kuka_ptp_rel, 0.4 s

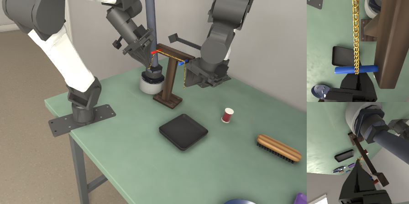R joints 118 -26 127 65 136 96, 43 -67 936, 56 48 -67, -37 87 31, 0. L joints 58 17 82 81 84 67, 187 -9 935, -9 -4 -99, -16 99 -2, 0. Camera 573 -445 1279, -62 50 -60, 55 82 12

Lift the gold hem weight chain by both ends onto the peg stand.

R: PTP_REL {A1 -0.01, A2 0.03, A3 0.03, A4 0.19, A5 -0.84, A6 0.00}
R: GRIP(22.0)
L: PTP_REL {A1 0.02, A2 0.18, A3 -0.17, A4 0.00, A5 1.00, A6 0.14}
L: GRIP(22.0)
